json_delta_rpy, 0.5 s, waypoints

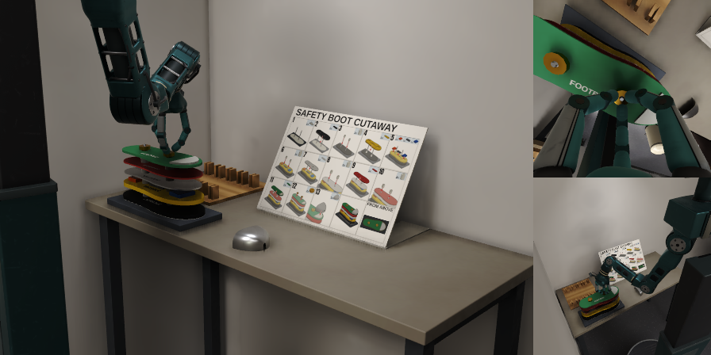R 350 301 246, 1 0 -100, 23 -97 1, 14, tips 0 -15 153, 12 7 151, -15 9 153. Base. Camera -418 -1321 662, 53 80 -27, 84 -55 0

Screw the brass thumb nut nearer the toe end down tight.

{"arm": {"position": {"x": -1.1, "y": 0.0, "z": 1.7}, "rotation": {"roll": 0.1, "pitch": 0.0, "yaw": -20.3}, "grip": 0.11, "thumb": {"thumb_x": 0.0, "thumb_y": -1.0, "thumb_z": 0.0}, "index": {"index_x": 4.2, "index_y": 2.1, "index_z": 2.9}, "middle": {"middle_x": 2.0, "middle_y": -1.0, "middle_z": -1.0}}, "base": {"forward": 0.3, "left": 0.0, "turn_left": 0.0}}
